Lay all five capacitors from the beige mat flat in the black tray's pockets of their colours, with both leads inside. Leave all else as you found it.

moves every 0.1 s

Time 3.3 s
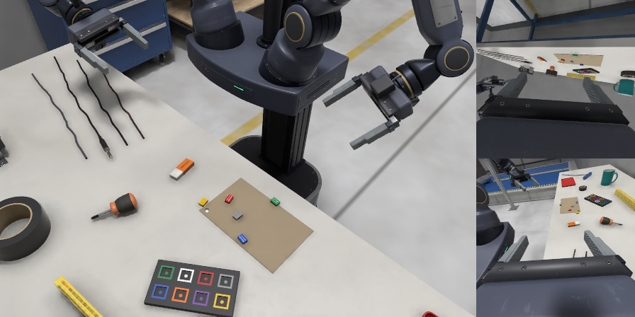C546 R436609441576536445439506421110e422538525 L551621396418553480533515407110e571527446

R500499501 L500499501500500500460
L497500500501502498460
L491500497501505496460
L481502492503510490500
L471503487505515484500
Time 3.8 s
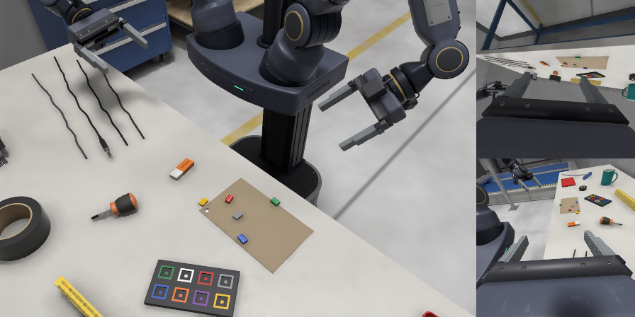C546 R436609441576536445439507421110e422538525 L547621395420559487527515405098e570526446

L464504484505519478460
L462505483504520475460
L462506483502520473460
L461506481499519472473
L461507481496518472500
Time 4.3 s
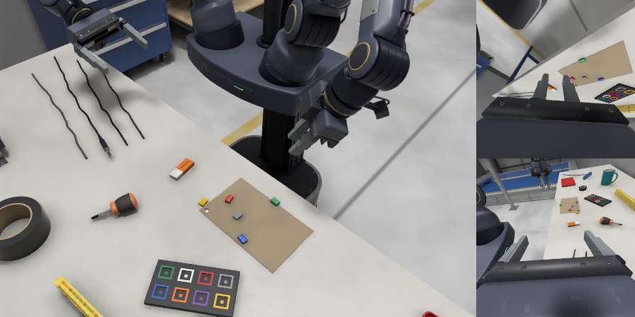C546 R436609441576536445439507421110e422538525 L525625384460590516496515401027e568528439

L461508482495518472500
L461511482492518472500
L461513482490517472500
L463517483487517473500
L465521484485518474500
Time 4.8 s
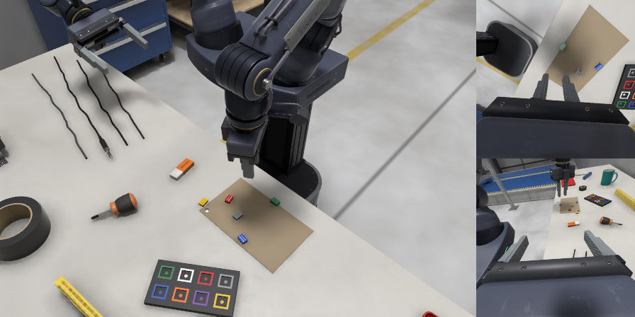C546 R436609441576536445439507421110e422538525 L505632374511599505471508405027e551536421

L472524487485517477500
L480526491485515481500e456517486
L490522495488511487500
L497516499492508491500
L500508500496504495500
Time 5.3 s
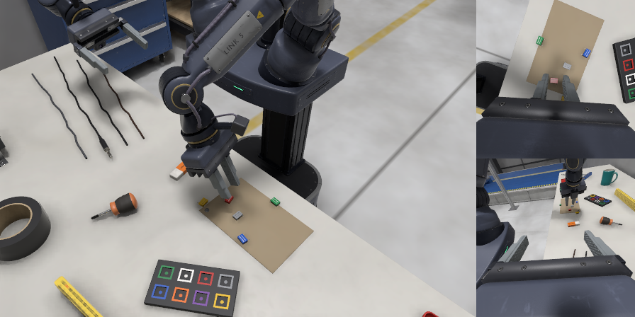C546 R436609441576536445439507421110e422538525 L497643370536591480452500412027e531543414

hold
hold
hold
hold
L502500501
L503499502
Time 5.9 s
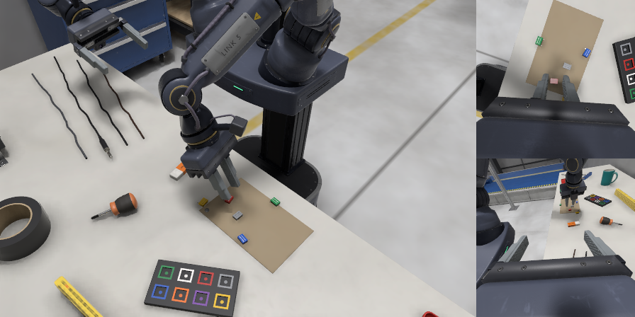C546 R436609441576536445439507421110e422538525 L497643370536591480452500412027e530543414

hold
hold
hold
L500506501500501500500
L500512501
L501514501
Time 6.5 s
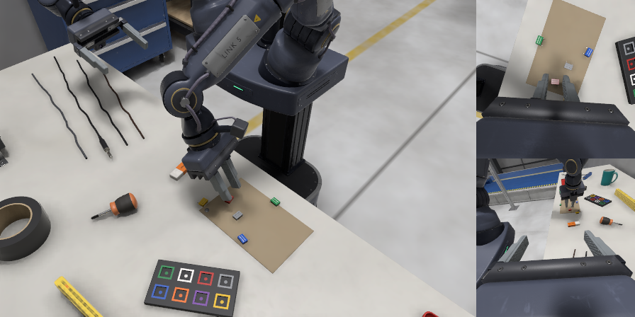C546 R436609441576536445439507421110e422538525 L497646370536591480451500413027e530544414

L501511501
L500507501
L500505501
hold
hold
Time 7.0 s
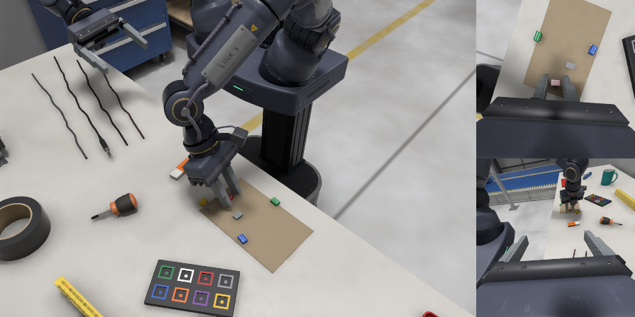C546 R436609441576536445439507421110e422538525 L497650370536591480451500413027e528546412

hold
L500499501500501500487
hold
hold
hold
L501497501
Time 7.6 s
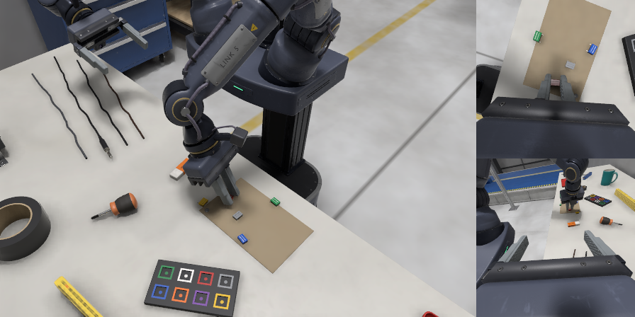C546 R436609441576536445439507421110e422538525 L497650370536591479450500413017e528546413

L501493501500499500496
L501488501
L500484501
L500485501
L501491500
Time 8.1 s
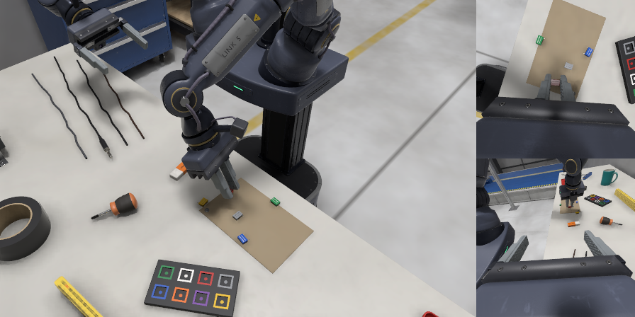C546 R436609441576536445439507421110e422538525 L497644371536591480451500413017e530543415

L501497500
hold
hold
hold
L499497495499504500500
L498494488499510500500
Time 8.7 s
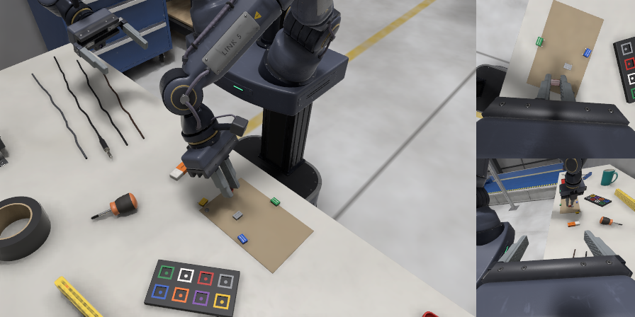C546 R436609441576536445439507421110e422538525 L497643370536591479449500414017e530543415

L495492476500517500500
L492493465500524500500
L490494458500530501500e509509489
L489496456499532501500e511511487
L489497454499533500500
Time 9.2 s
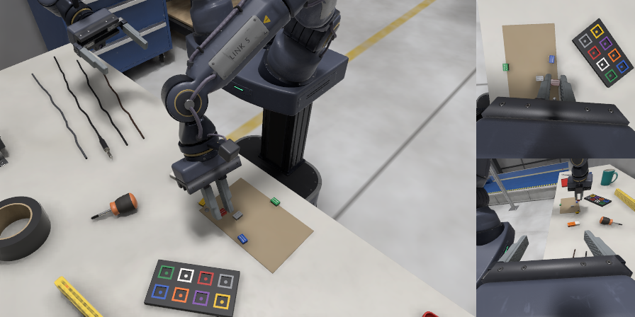C546 R436609441576536445439507421110e422538525 L493640352523591466418500443017e534546411

L489499455499534500500
L489501456499533500500
L489504458499532500500
L490508464499529501500
L492511472499525501500
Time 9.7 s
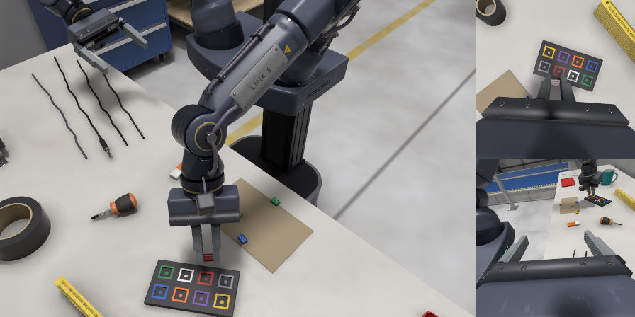C546 R436609441576536445439507421110e422538525 L488642329501591458400500497017e539555403

L496511484500517500500
L498509493500510500500
L499505499500505500500
L499503501
hold
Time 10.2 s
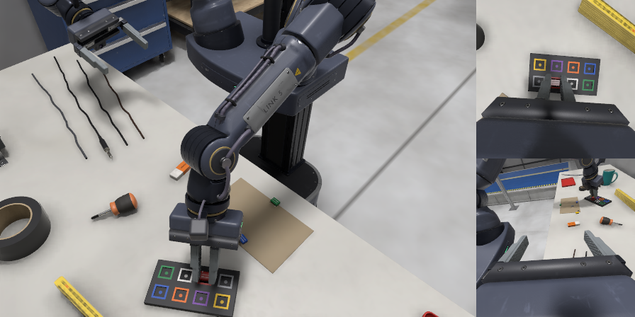C546 R436609441576536445439507421110e422538525 L486647324494591459401500515017e541560399

L500500501
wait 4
L500498502
hold
hold
L500499501
hold
hold
L500500501500501501500
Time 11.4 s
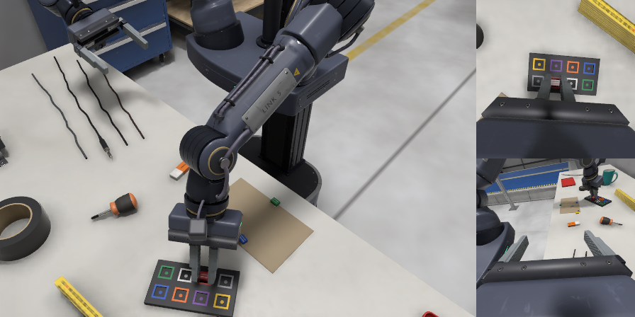C546 R436609441576536445439507421110e422538525 L486647325494591459401500515017e540560399

L500501501
L500501501
L500501501
L500501501
L500501501
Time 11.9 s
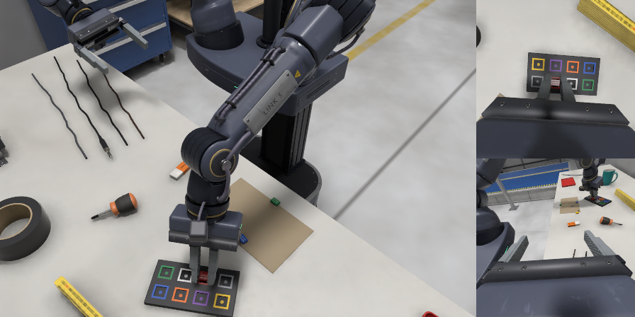C546 R436609441576536445439507421110e422538525 L486648325493591459401499516017e541561399

hold
hold
L501499501
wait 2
L500498501
L500497501
L501497500
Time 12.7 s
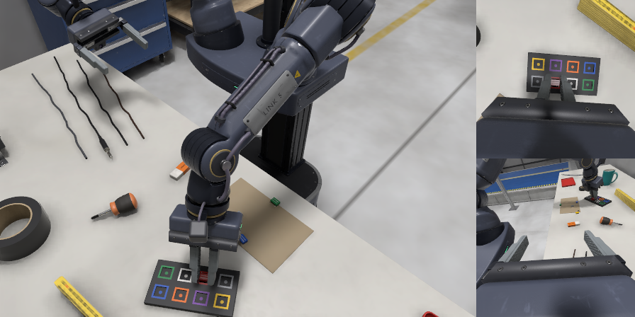C546 R436609441576536445439507421110e422538525 L486648325493591459401499516017e541561399

hold
hold
hold
L500500501
L500501501
L501501501
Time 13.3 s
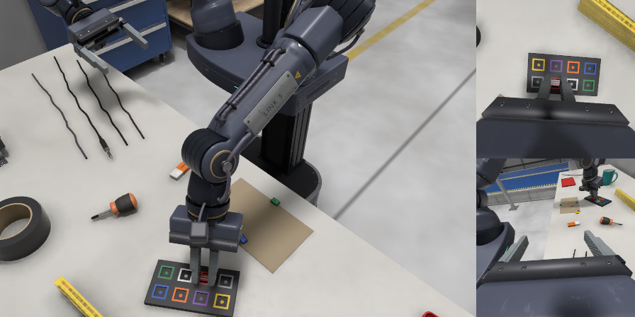C546 R436609441576536445439507421110e422538525 L486648324493591459401499516017e541561399

hold
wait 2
L500500501
L500500501500500500510
L500500501
hold
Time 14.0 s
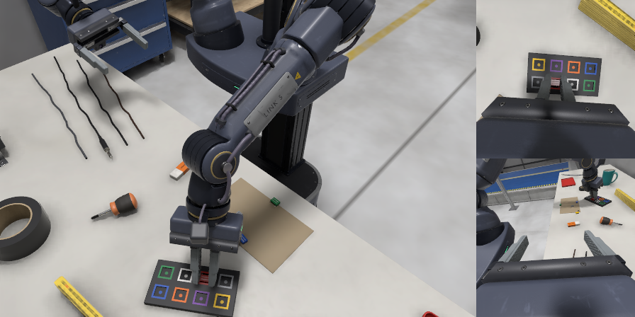C546 R436609441576536445439507421110e422538525 L486648324493591459401499516017e541561399

hold
hold
hold
L501493503499504500500
L504486506499510500500
L512481516499518500500e530487507
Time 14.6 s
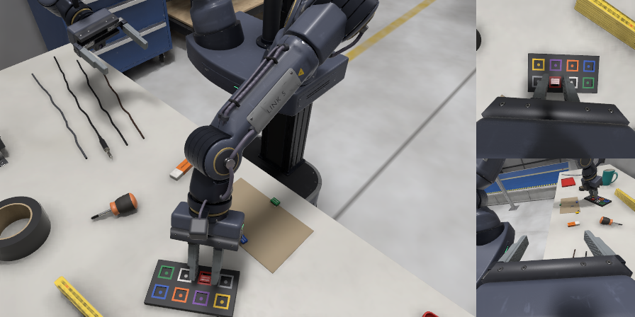C546 R436609441576536445439507421110e422538525 L486647325491591459402499520027e543559400

L518482526499525501500
L524486533499531501500
L526492536499533501500
L524499534498530501500
R500500501 L520503529498526501500
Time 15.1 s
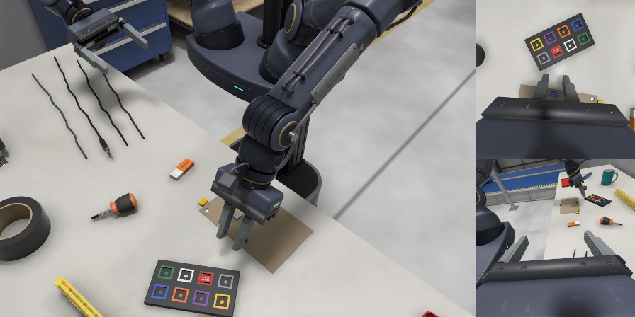C546 R436609441576536445439507421110e422538525 L498641341470589467426500567027e566552408

L513506520500518500500
L507506511500511500500
L502504505500505500500
L501501502500502500500
hold
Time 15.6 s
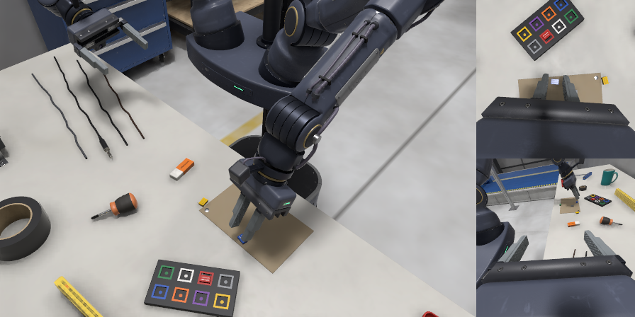C546 R436609441576536445439507421110e422538525 L501643346464589472440500580027e573554409

hold
L500505501
L500511501
L500513502
L501511502
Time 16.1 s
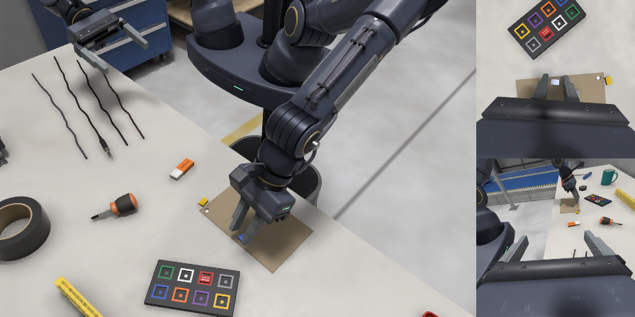C546 R436609441576536445439507421110e422538525 L501647346464589473440500580027e573555408

L501507501
L500504501
hold
L500500501
hold
L501499501500500500487
hold
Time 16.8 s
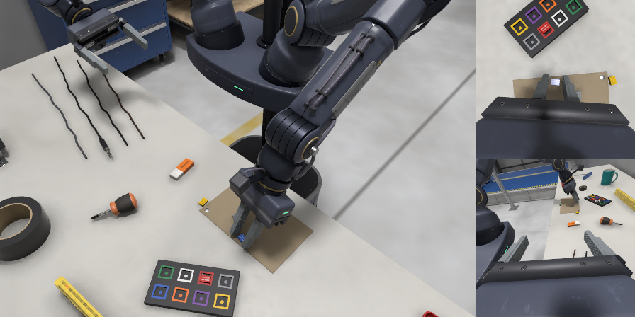C546 R436609441576536445439507421110e422538525 L501650346464589473440500580027e573556407

hold
L500499501
hold
hold
L500497501
L500493501500500500496e503501500
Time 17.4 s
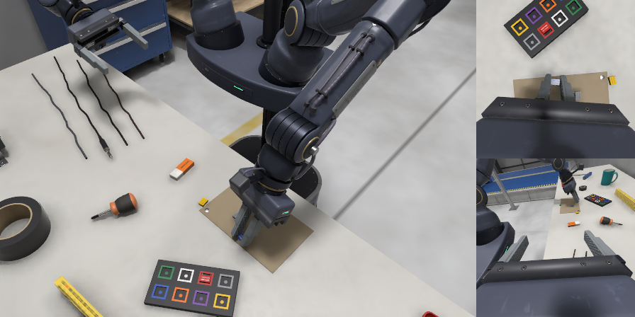C546 R436609441576536445439507421110e422538525 L501649346464589473440500580017e573556407

L500487501
L500483501
L500484501
hold
L501497501
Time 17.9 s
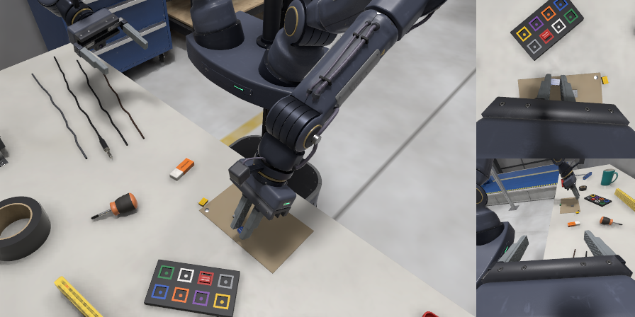C546 R436609441576536445439507421110e422538525 L501643346464589473440500580017e574554409

hold
hold
L496496498500496500500
L490494493500491500500
L480492486500486500500
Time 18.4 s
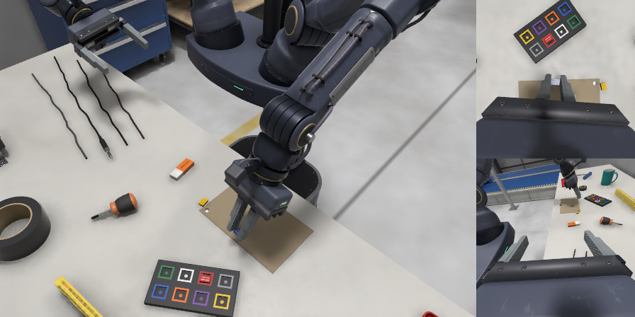C546 R436609441576536445439507421110e422538525 L499642344466589470434500575017e572553408

L473492480500484500500
L468493476500483500500
L467495475499482500500
L465497475499482500500e458513486
L465499475499483500500
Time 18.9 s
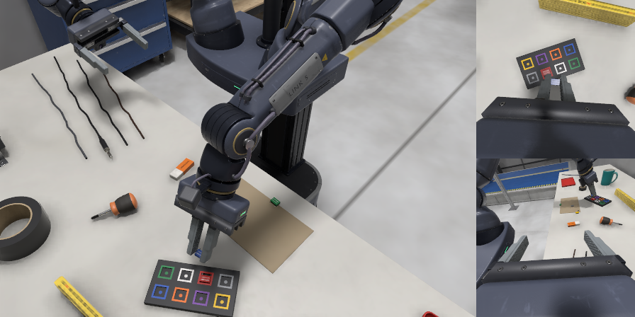C546 R436609441576536445439507421110e422538525 L482640331477589461414500551017e552556402

L467502475500483500500
L467504476500483500500
L472508479499482500500
L478511484499483500500
L488511491499486500500
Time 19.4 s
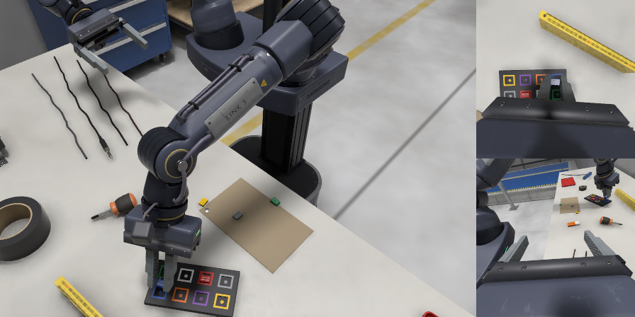C546 R436609441576536445439507421110e422538525 L467644319490589456403500523017e530567397

L495509496499490500500
L500505499499494500500
L500503501500498500500
L500502501
hold
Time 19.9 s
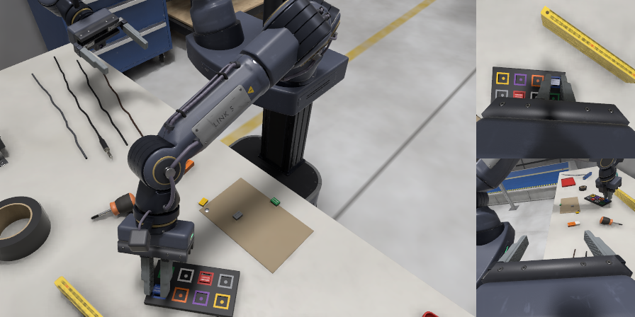C546 R436609441576536445439507421110e422538525 L467647319493589455401500515017e525570397

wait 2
L501499501
L501500501
hold
L501501501
L501501501
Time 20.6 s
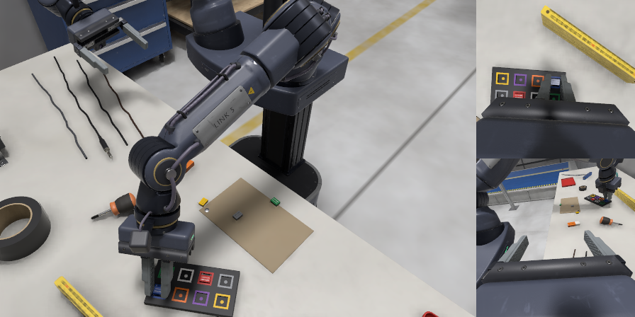C546 R436609441576536445439507421110e422538525 L467648319493589455401500516017e525571397

L501502501
hold
hold
hold
L500499500
L500500500500500501510
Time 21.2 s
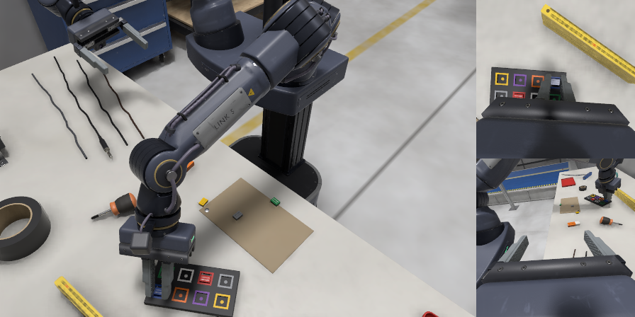C546 R436609441576536445439507421110e422538525 L467648318493589455401500516017e525571397

hold
L501499501500500500500
hold
hold
hold
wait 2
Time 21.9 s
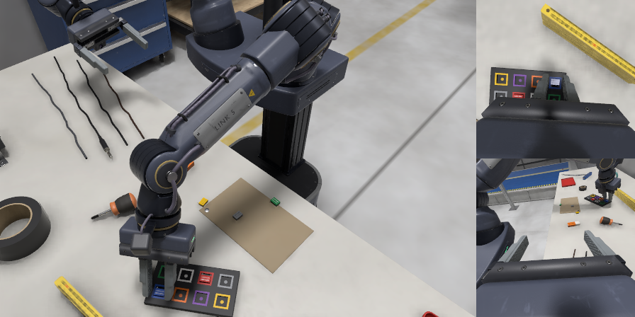C546 R436609441576536445439507421110e422538525 L467649318493589455401500516027e525571397

L502493503500496500500
L503486508500491500500
L508479522500484500500
L513479535500478500500e501470515
L516483544500472500500
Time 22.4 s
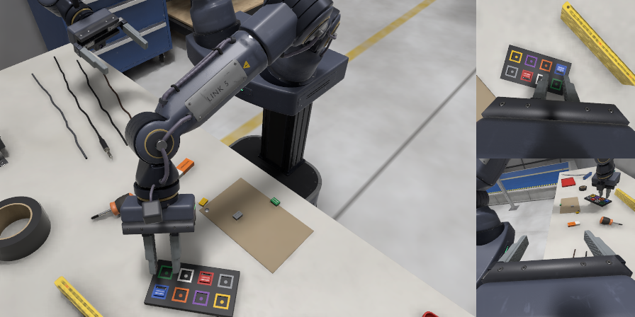C546 R436609441576536445439507421110e422538525 L470642326502589455400499495027e525562401

L517488549501469500500
L518493552501468500500
L519496552501468500500
L519500552501468500500
L519503551502469500500
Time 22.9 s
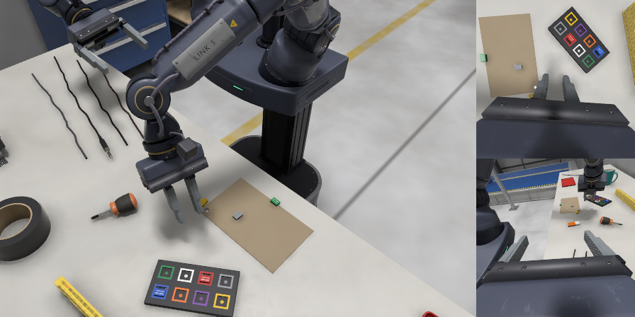C546 R436609441576536445439507421110e422538525 L479639354526590464421499438027e523549411

L516507546502472500500e497494507
L513509539501476500500
L508510525501483500500
L505509514501489500500
L502506506
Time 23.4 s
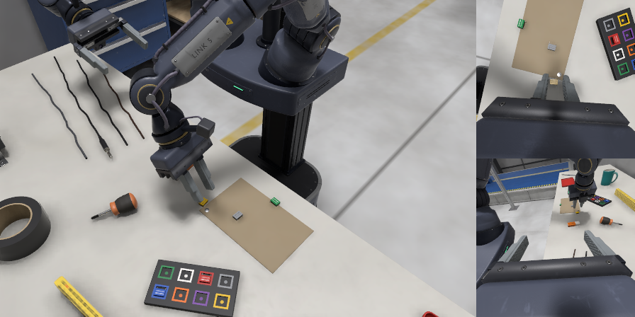C546 R436609441576536445439507421110e422538525 L484643368535590476444499417027e521547413

hold
L501499501500500500500
hold
L501500500
L500506501
L500511501
L500513501
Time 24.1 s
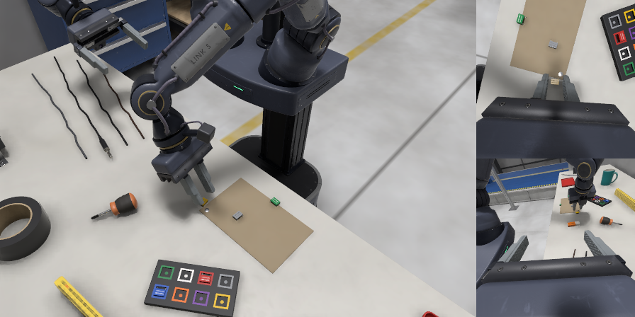C546 R436609441576536445439507421110e422538525 L484646368536590476445500416027e520548413

L501512501
L501508501
L501504501
L501502501
hold
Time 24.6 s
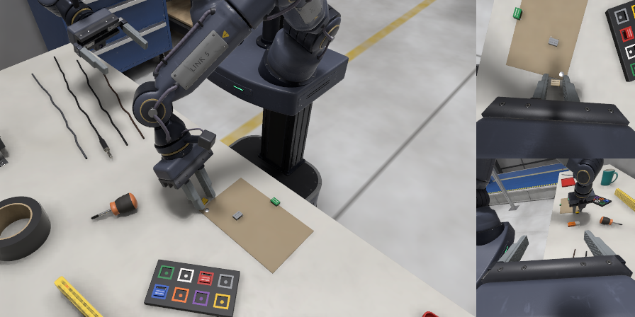C546 R436609441576536445439507421110e422538525 L484650369536590476445500416027e519550412

hold
L500499501500500500487
hold
hold
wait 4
L501495501500500500496
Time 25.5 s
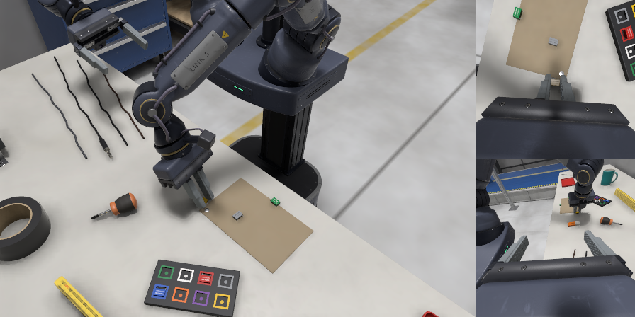C546 R436609441576536445439507421110e422538525 L484650369536590476445500416017e519550412

L501491501
L501485501
L500483500
L500487500
hold
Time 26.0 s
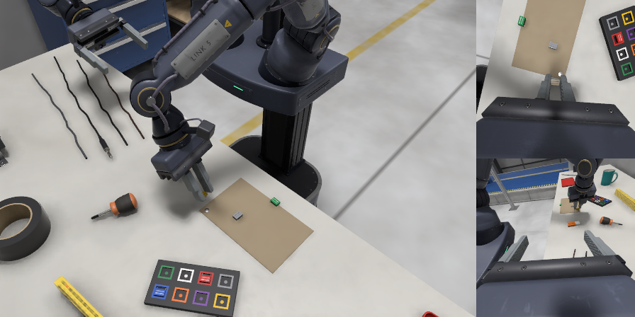C546 R436609441576536445439507421110e422538525 L484644369536590476445500416017e520548414

hold
hold
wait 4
L502497494500504500500
L504494485500509500500
L506492470500516500500
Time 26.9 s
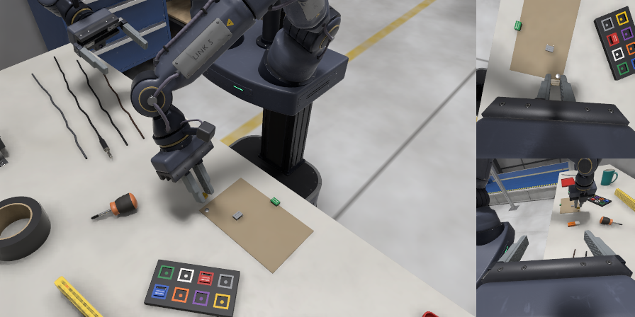C546 R436609441576536445439507421110e422538525 L484643366535590475441500420017e522547413

L508492458499523500500e517504490
L510494451499528500500
L510495448499530501500
L510497447500531501500
L509499449500531500500
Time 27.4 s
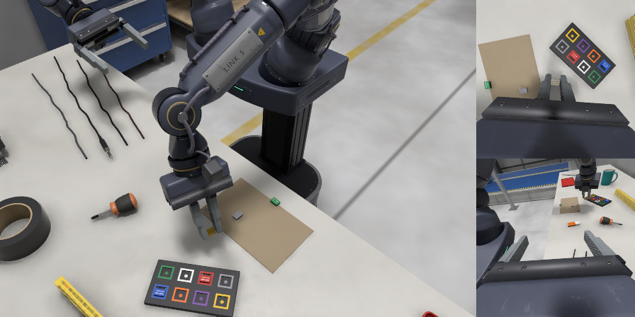C546 R436609441576536445439507421110e422538525 L489640341518590461410500456017e532550408

L510501448499532500500
L508503450499531501500
L508507455499529500500
L506511465500523500500
L503512479500516500500
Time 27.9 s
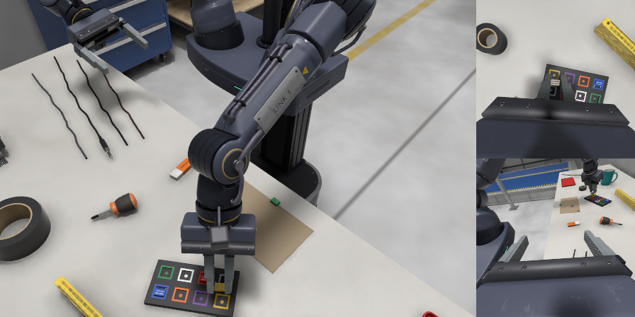C546 R436609441576536445439507421110e422538525 L493644317497590457400500506017e541562399

L501510491499510501500
L500506498499505500500
L500503500500502500500
hold
L500500502
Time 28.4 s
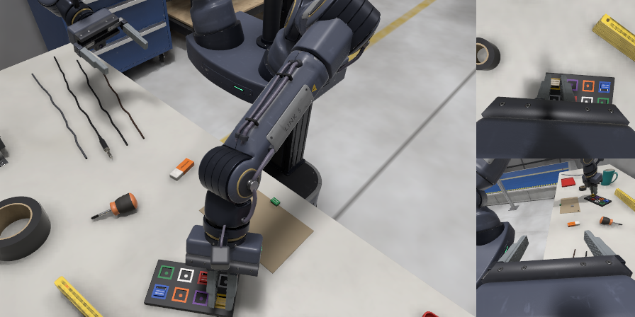C546 R436609441576536445439507421110e422538525 L494647314493590457401500516017e543565397

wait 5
L500498501
hold
hold
hold
L500500502
hold
L500500502
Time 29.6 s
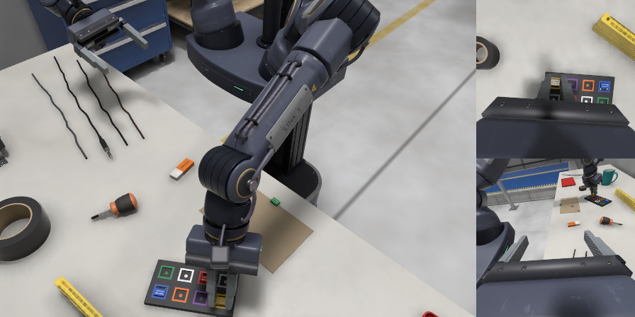C546 R436609441576536445439507421110e422538525 L494647314493590458401500516017e543565397

hold
L501501501
L501502501
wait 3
L500499501
L500500501500500500510
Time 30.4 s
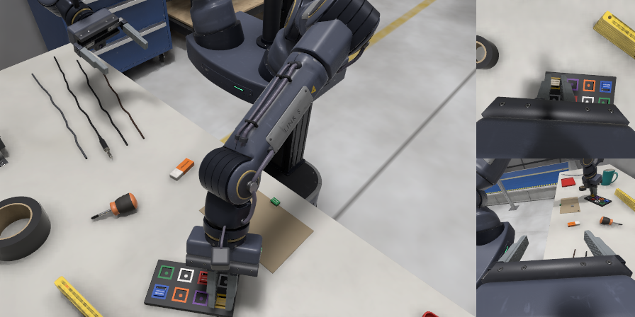C546 R436609441576536445439507421110e422538525 L494648314493590458401500516017e543565396

hold
hold
hold
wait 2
L501493504500503500500
L503486508500507500500e513492504
